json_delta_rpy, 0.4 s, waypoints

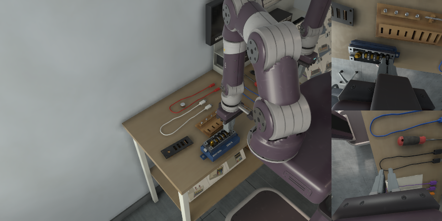R 298 -318 124, -1 1 -100, 100 0 -1, 12. L 304 85 83, 1 0 -100, 0 -100 0, 8. Base. Camera -156 618 940, 60 -34 -73, -59 -80 -11

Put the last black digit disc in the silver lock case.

{"right": {"position": {"x": 0.2, "y": 0.1, "z": 0.0}}, "left": {"position": {"x": 0.1, "y": 0.8, "z": -7.7}, "grip": 0.00}}
